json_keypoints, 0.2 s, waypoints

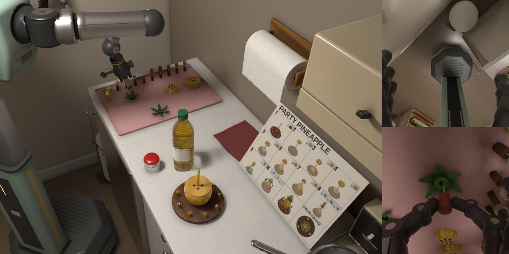R 414 -316 71, 18 -16 -97, 76 65 3, 12, tips 0 -16 144, 23 78 145, 0 13 146, -23 79 145. L 570 125 308, 0 0 -100, 0 -100 0, 126, tips 0 76 145, 23 -74 147, 0 -74 147, -23 -74 147. Base. Camera -814 -1051 1113, 69 24 -68, 33 -94 0
{"right": {"points": [392.3, -296.3, 187.0, 401.8, -326.3, 70.1, 425.9, -305.5, 71.1], "thumb": [0.0, -16.2, 144.1], "index": [23.0, 77.7, 144.9], "middle": [0.0, 13.3, 146.1], "ring": [-23.0, 78.7, 145.0]}, "left": {"points": [570.6, 124.9, 427.9, 570.3, 52.0, 307.8, 570.3, 198.1, 308.0], "thumb": [0.0, 75.8, 144.9], "index": [23.0, -74.1, 146.5], "middle": [0.0, -74.1, 146.5], "ring": [-23.0, -74.1, 146.5]}, "base": [0.0, 0.0, 0.000]}

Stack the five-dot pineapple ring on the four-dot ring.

{"right": {"points": [392.5, -295.4, 196.0, 406.6, -321.6, 79.3, 421.9, -308.3, 79.9], "thumb": [0.0, -4.5, 139.3], "index": [23.0, 78.1, 144.8], "middle": [0.0, -4.5, 138.6], "ring": [-23.0, 78.3, 145.2]}, "left": {"points": [570.2, 124.7, 428.2, 570.1, 51.8, 308.2, 570.1, 197.9, 308.3]}, "base": [0.0, 0.1, 0.000]}
